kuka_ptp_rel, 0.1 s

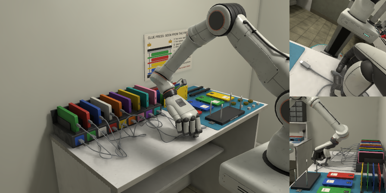R joints -5 45 90 -34 104 157, 508 4 -2, -6 -12 -99, -100 3 6, 0, tips 25 51 155, 26 80 157, 9 61 97, -14 57 87, -30 58 78. Torso joints 518. Base. Camera -288 748 572, 79 -51 -34, -55 -84 -2

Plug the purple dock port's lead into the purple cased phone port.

PTP_REL {A1 -0.08, A2 -0.34, A3 0.03, A4 -0.44, A5 0.37, A6 -0.39}
